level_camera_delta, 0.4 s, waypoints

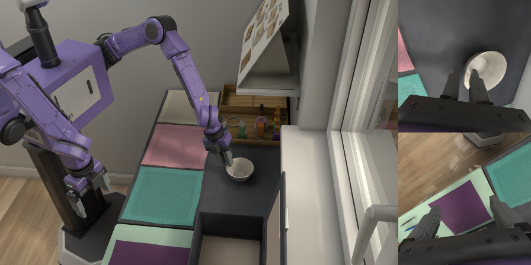R -356 830 689, 0 100 0, 49 0 87, 94. L 31 1009 987, 28 95 -12, 87 -31 -39, 22. Base. Camera 1829, -5 66 75, 100 7 0

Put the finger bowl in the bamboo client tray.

R501501500 L504516498500500500500 B500500500
